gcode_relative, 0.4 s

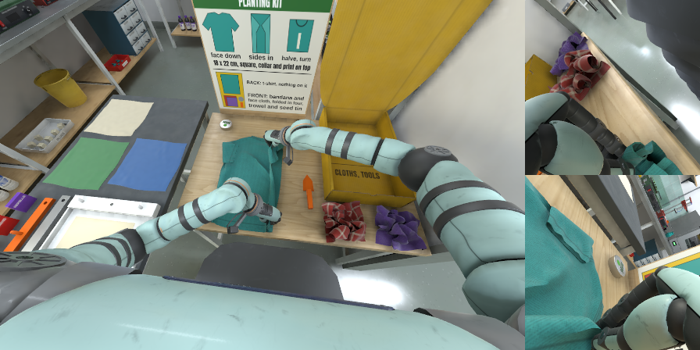R 562 32 865, 31 2 -95, 42 89 16, 0, tips 11 32 106, 16 45 106, 3 45 106. L 269 6 819, 0 -2 -100, -4 100 -2, 1, tips 11 -29 105, 16 -43 106, 3 -42 107. Base. Head 7 55. Camera 98 9 1415, 50 7 -86, 12 -99 -1

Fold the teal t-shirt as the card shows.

T1 G91 G1 X0.4 Y25.2 Z-28.5 A0.0 B-2.4 C4.6 S0.0
T2 G91 G1 X-0.2 Y7.4 Z-7.2 A0.0 B0.0 C0.0 S0.0
